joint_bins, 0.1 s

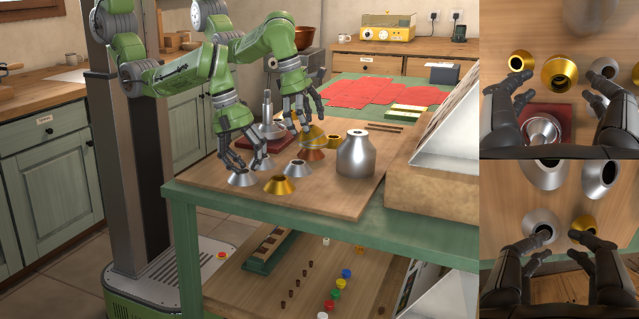R joints 16 -20 46 85 149 116 117, 493 -282 62, 30 5 -95, 94 16 31, 26, tips 18 -21 146, 18 21 147, -18 21 146, -18 -21 147. L joints -34 12 36 63 124 123 -103, 554 -56 106, 30 8 -95, -2 -100 -9, 81, tips 19 48 146, 18 -49 147, -18 -49 146, -18 49 147. Torso joints 733. Base. Camera 974 -1160 481, -46 80 -38, 87 49 -3

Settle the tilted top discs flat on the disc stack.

128 128 128 128 128 128 128 54 128 128 128 128 128 128 128 128 128 128 128 128 126 127 127 130 126 127 137 165 128 128 128 128 128 128 128 128 128 128 128 128 128 128 128 128
